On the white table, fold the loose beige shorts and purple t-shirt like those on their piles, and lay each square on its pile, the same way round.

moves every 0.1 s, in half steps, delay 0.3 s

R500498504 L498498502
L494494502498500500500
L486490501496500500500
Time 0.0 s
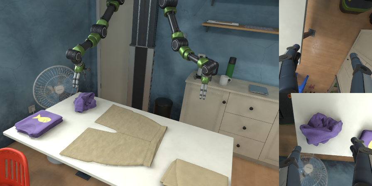C525 R403650598500600500476500403126t500425646i512574647m488574647e428564657 L629650587500600500524500597126t500575645i512426647m488426647e586576645

L484490503
L488492503
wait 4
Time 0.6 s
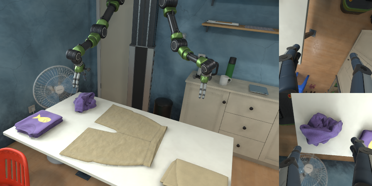C525 R403650598500600500476500403126t500425646i512574647m488574647e428564657 L627649586500600499524501597126t500575645i512426647m488426647e585577647

hold
R498498502496498500500 L496496502498502500500
R498498500494494502500 L494496502494506500500
R498500498490490505500 L492496501492510501500
R500498496488488505500 L492496499488514499500
R500496498484484507500 L490496497486520499500
R500492496481480509500 L486496497484524497500
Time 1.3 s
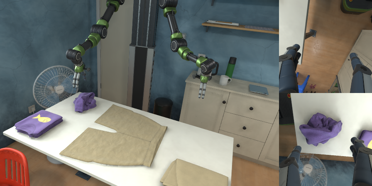C525 R403650597499600498478498403126t500425646i512574647m488574647e428566659 L626649586499600497525503597126t500575645i512426647m488426647e584579648

R502490498477474512500 L481494493480528497500
R502488496473472512500 L477492494478530498500
R504486496473470514500 L475490490476534498500
R506484496471470514500 L473490490474534498500
R506482498471470514500 L471488488474536498500
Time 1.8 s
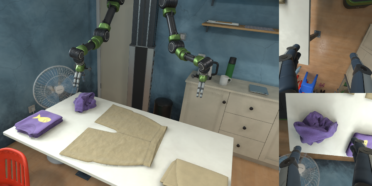C525 R403649596495599486491485401126t500425646i512574647m488574647e433576668 L624648585499599486540513591126t500575645i512426647m488426647e580584655

R506480498471468514500 L469488486474534498500
R506478500477466514500 L467486484474534498500
R506478502483464515500 L465486484476534496500
R508476501493464517500 L463486485478536496500
R510472501499462518500 L463484483481536493500
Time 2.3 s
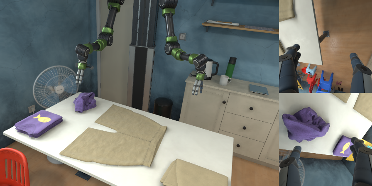C525 R404646594491594467512468406126t500425646i512574647m488574647e438583678 L619646582496596472558526577126t500575645i512426647m488426647e575588663

R512466501501462518500 L461480483485538491500
R512462503503460518500 L457474481491538487500
R514458503503460518500 L452466479493540484500
R514452503505460518500 L450458477495538482500
R516450505505460518500 L446450476495540482500
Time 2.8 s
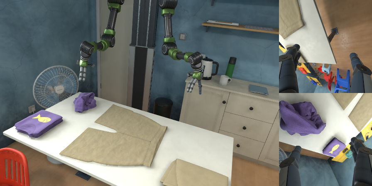C525 R406640594490591459542466416126t500425646i512574647m488574647e442587686 L611643577490591459578533554126t500575645i512426647m488426647e570592671

R519446507505460520500 L444444476495538482500
R521442507503460520500 L440438474495540482500
R521438509503460520500 L438432474495538482500
R523434508503460518500 L434426473495540482500
R523432510503460518500 L432422473495538482500
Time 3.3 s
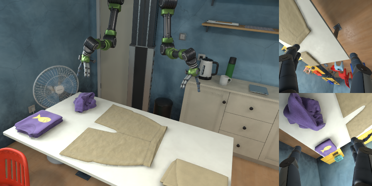C525 R409630594490591459568476430126t500425646i512574647m488574647e445589689 L600634572490591459593524529126t500575645i512426647m488426647e566592673

R525428510503460518500 L428416471495540482500
R525426512505460518500 L428414471497538482500
R523428512505464518500 L430416473497536484500
R523432512503466516500 L436422475497532486500
R521442511503472512500 L444434478497528488500
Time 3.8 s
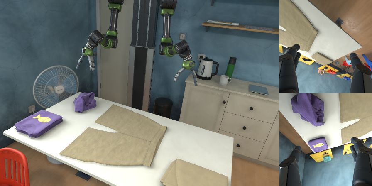C525 R414617595490591459587488452126t500425646i512574647m488574647e448590692 L587619566490591459599512502126t500575645i512426647m488426647e563592671

R517450511503476510500 L453442481497524490500
R515460509503482508500 L463454487497518492500
R511470507500486506500 L471466492498514496500
R506482506 L484478495498508498500
hold
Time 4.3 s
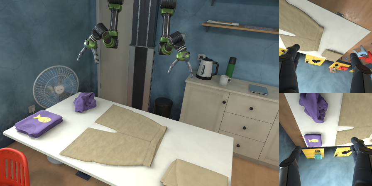C525 R418605597490591459596498472126t500425646i512574647m488574647e449591693 L575605561490591460598502481126t500575645i512426647m488426647e561590665

hold
hold
hold
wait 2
R498498504 L498498506
hold
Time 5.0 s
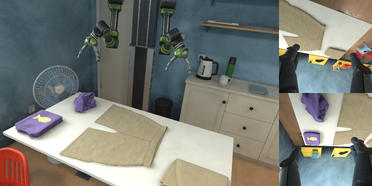C525 R419602598490591459597500476126t500425646i512574647m488574647e450591693 L572602560489591459597501476126t500575645i512426647m488426647e560590664

hold
R500498504
L500496502
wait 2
B501501500
B505503499
B512507497
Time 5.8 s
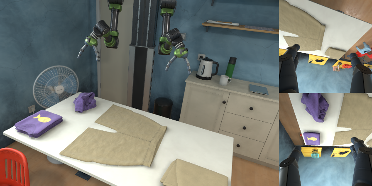C525 R419602598490591459597500476126t500425646i512574647m488574647e450591693 L572602560489591459597501476126t500575645i512426647m488426647e560590665

R500500500 B519511495
B525515494
B530519493
B535522491
B540525490
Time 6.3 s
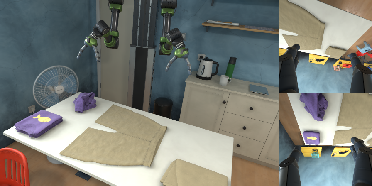C525 R420602592490591459597499475126t500425646i512574647m488574647e451591686 L572601553489591459597501475126t500575645i512426647m488426647e562590656

B545527489
B549530488
B553532487
B556534486
B558535486
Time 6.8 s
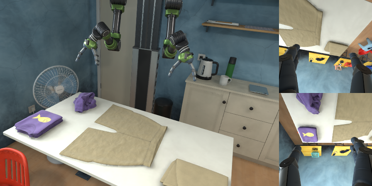C525 R423602571488591459596499471126t500425646i512574647m488574647e457591664 L573601526487591460596501471126t500575645i512426647m488426647e566590630

B559536485
B560536485
B560536485
B559536486
B558535486
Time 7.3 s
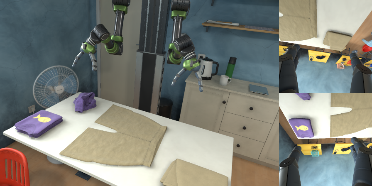C525 R425602542486591460594500466126t500425646i512574647m488574647e464591634 L573602489485591461594501466126t500575645i512426647m488426647e571590594

B556534486
B553532487
L498498504 B550531488
B547528489
B542526489
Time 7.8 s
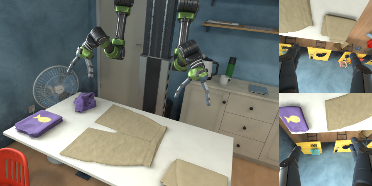C525 R425602513484591461592500462126t500425646i512574647m488574647e469591603 L571602453483591461592501462126t500575645i512426647m488426647e574590558

B537523491
B531520492
B526516494
B520512495
B514508497
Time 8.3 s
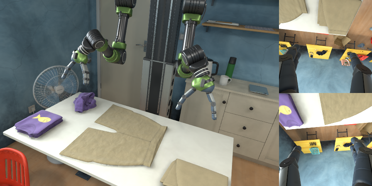C525 R425602493483591462591500459126t500425646i512574647m488574647e472591581 L568602427482591462591501458126t500575645i512426647m488426647e576590533

B507504498
hold
hold
hold
hold
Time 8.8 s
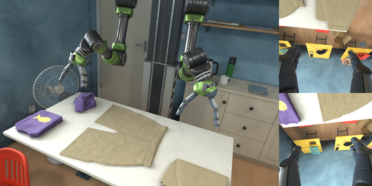C525 R425602487482591462591500457126t500425646i512574647m488574647e473591575 L567602420481591462591501457126t500575645i512426647m488426647e576590525

hold
hold
hold
hold
hold
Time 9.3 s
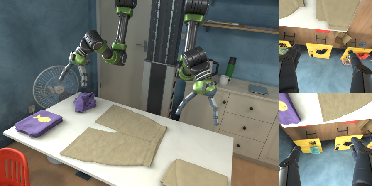C525 R424602487483591462591500457126t500425646i512574647m488574647e473591575 L567602420481591462591501457126t500575645i512426647m488426647e576590525

hold
R500506502e500506496 L500504502e500506496
R500518502e498518496 L500518500e500518496
R500534500e500534496 L500534500e500534496
R500548502e500546498 L500548502e500546498
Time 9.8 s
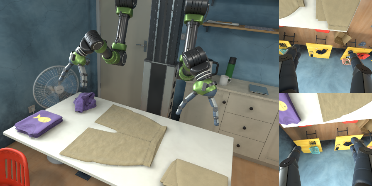C525 R424602487482591462591500457126t500425646i512574647m488574647e473591575 L567602420481591462591501457126t500575645i512426647m488426647e576590525

R500562502e500554502 L500562504e500554502
R500564504e500556502 L500564504e500556502
R500562504e500556500 L500560504e500556502
R500556502e500556498 L500554502e500554498
R500554502e500554498 L500554502e500554498
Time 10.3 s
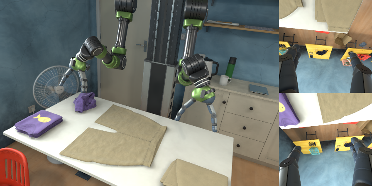C525 R424612487482591462590500457126t500425646i512574647m488574647e473600575 L567612420481591462591501457126t500575645i512426647m488426647e576599525

R500554502e500554498 L500554502e500554498
R500554502e500554498 L500554502e500554498
R500554502e500554498 L500552502e500554498
R500552502e500554498 L500552502e500554496
R500552504e500554498 L500552502e500554496
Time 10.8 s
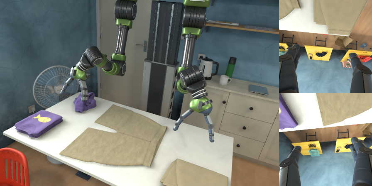C525 R424623487482591462591500457126t500425646i512574647m488574647e473611575 L567623420481591462591501457126t500575645i512426647m488426647e576610525

R500550504e498554496 L500550502e500554496
R500554502e500554498 L500552502e500554498
R500550502e498554496 L500550502e500554496
R500542502e497552492 L500542502e498554494
R500528502e497540492 L500528502e497540492
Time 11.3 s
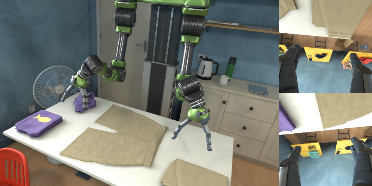C525 R424634487483591462591500457126t500425646i512574647m488574647e473622575 L567634420481591462591501457126t500575645i512426647m488426647e576621525

hold
hold
L500500504
hold
hold
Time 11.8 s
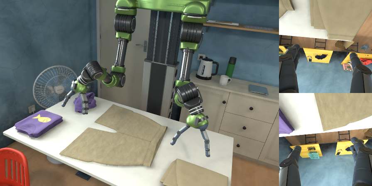C525 R424640487482591462591500458126t500425646i512574647m488574647e473629574 L567640420481591462591501457126t500575645i512426647m488426647e576629524

hold
R498502500500498500500t500504500i500496500m500496500 L496502504500502500500t500496500i500504500m500504500
R498506498502494500500t500512500i500488500m500488500 L493506509502506498500t500488500i500512500m500512500
R496512496504490500500 L487512513502510496500t500488500i500512500m500512500
R495516492506486502500t500511499i500490499m500490499 L483516517502514494500t500489500i500511500m500511500
R493522488508482501500t500511499i500489499m500489499 L479522522504518494500t500489500i500511500m500511500
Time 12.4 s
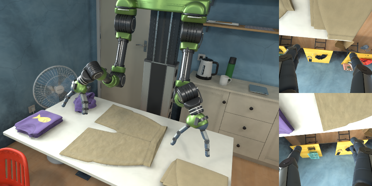C525 R424641487483591462591500458121t500430646i512568647m488568647e473629574 L566640420481591462590501457122t500570646i512431647m488431647e576629525

R493526484508478501500t500511500i500489500m500489500 L474526526504522494500t500489500i500511500m500511500
R491534483510472501500t500512500i500488500m500488500 L468532530505528492500t500489500i500511500m500511500
R491538481510468503500t500513500i500487500m500487500 L464538533505530490500t500489500i500511500m500511500
R488540479512466503500t500512500i500488500m500488500 L462540535507534487500t500489500i500511500m500511500
R488540479512466503500t500512500i500488500m500488500 L461542537507534487500t500489500i500511500m500511500
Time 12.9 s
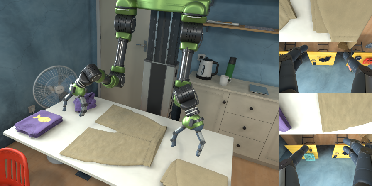C525 R423645484487593465596502470086t500448645i512551647m488551647e472629574 L562645425481593467584498445086t500552646i512449647m488449647e575630529

R488540477512466501500t500512500i500488500m500488500 L461540537507534489500t500489500i500512500m500512500
R488542477512466501500t500504500i500497500m500497500 L461542537507534489500t500493500i500506500m500506500
R488542477512466503500t500512498i500490499m500490499 L461542537507534489500t500492499i500506499m500506499
R488542477512466503500t500502500i500498500m500498500 L461542537507534489500t500497500i500503500m500503500
R488542477512466503500t500512498i500491499m500491499 L461542539507534489500t500493498i500506499m500506499
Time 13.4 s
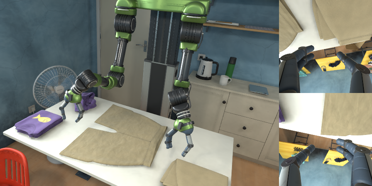C525 R421654479493596471600505494052t500465645i512534647m488534647e470628572 L554654432482595476568495427055t500536646i512465647m488465647e575632535

R488542477512466503500t500498501i500500501m500500501 L461542537507534489500t500483496i500513498m500513498
R488542479512466503500 L461542537507534487500t500497500i500502500m500502500
R488540477512466503500t500495501 L461542537505534488500t500504502
R488540477512466501500i500501500m500501500 L461540537505534490500t500509502i500495501m500495501
R490542477512466501500 L461542537507534489500
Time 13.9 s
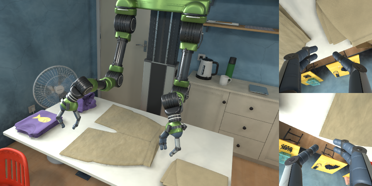C525 R418663475498598479598506519042t500470645i512530647m488530647e468627568 L546663439485598485549494413031t500523643i512475645m488475645e575633540

R490540477512466501500 L461542537507534489500
R490542477512466503500 L461542537507534489500
R488540477512466503500 L461542537507534489500
R488540479512466503500 L461540537507534489500
R490538479512468503500 L462538535505532490500
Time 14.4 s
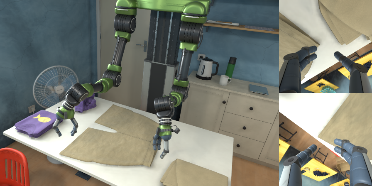C525 R416671470500599487592505540045t500468645i512530647m488530647e466624565 L539670446490599492528495404045t500532645i512470646m488470646e576633543

R493534480510472501500 L468534532505528490500
R493528484508476501500 L474530528505524492500
R495522488506480502500 L477524522504520494500
R495516490504484502500 L481518517504516496500
R497512492504488502500 L487512513
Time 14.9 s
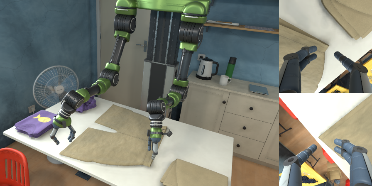C525 R414679465501600497579501561045t500468645i512530647m488530647e462620557 L531679453498600498505498400045t500532645i512470646m488470646e575633546

R500508496 L493508509502506498500
hold
hold
L500498502
hold
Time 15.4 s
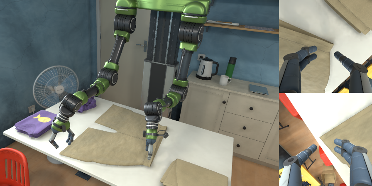C525 R413682464500600500574500567045t500468645i512530647m488530647e461618555 L528682455500600500497500400045t500532645i512470646m488470646e575633546

hold
R502514504 L500514502
R502530504 L500530502
R502544506 L500544502
R502546504 L500548502
R504548504 L498550500498500502500
R504546504 L500548502
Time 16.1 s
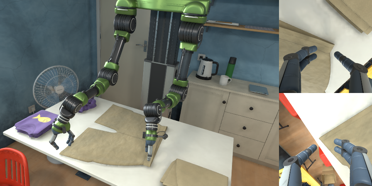C525 R413686464500600500574500567045t500468645i512530647m488530647e461618555 L528686455500600500497500400045t500532645i512470646m488470646e575633546

R504534504 L500534502
hold
hold
hold
hold
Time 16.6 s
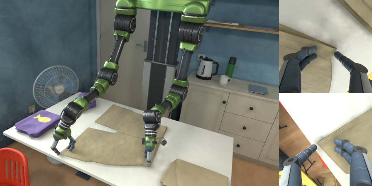C525 R414694464500600500574500567045t500468645i512530647m488530647e460617553 L528694455500600500497500400045t500532645i512470646m488470646e575633546

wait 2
R500500502 L500502500
R500502502 L500504502
R500506502 L500506502
R500506502 L502508502
R500506502 L502508502
R500508504 L502508502
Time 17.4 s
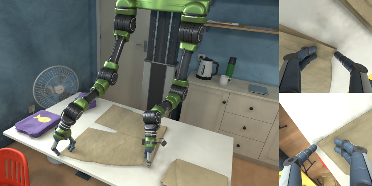C525 R414695464500600500574500567045t500468645i512530647m488530647e460617553 L528695455500600499497499400045t500532645i512470646m488470646e575633546

L500506502
hold
hold
R500506502500500500500 Li500499501m500499501
R500506502502500498500 L502506500502500500500
